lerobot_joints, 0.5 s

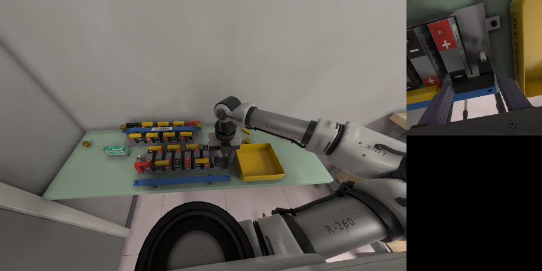R joints 88 108 -87 134 -69 85 47, 533 -114 71, -14 1 -99, -6 -100 0, 63. Torso joints 604. Base. Head -6 48. Camera 248 -8 543, 66 -7 -75, -11 -99 0
{"j1.pos": 88.4, "j2.pos": 108.1, "j3.pos": -87.1, "j4.pos": 133.6, "j5.pos": -68.9, "j6.pos": 85.0, "j7.pos": 46.8, "grip.pos": 57, "t1.pos": 603.8, "forward.pos": 0.0, "left.pos": 0.0, "turn_left.pos": 0.0, "pan.pos": -6.2, "tilt.pos": 48.4}

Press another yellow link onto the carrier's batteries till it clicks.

{"j1.pos": 89.0, "j2.pos": 108.1, "j3.pos": -83.2, "j4.pos": 130.2, "j5.pos": -66.6, "j6.pos": 88.6, "j7.pos": 52.7, "grip.pos": 57, "t1.pos": 603.1, "forward.pos": 0.1, "left.pos": 0.0, "turn_left.pos": 0.0, "pan.pos": -6.2, "tilt.pos": 48.4}
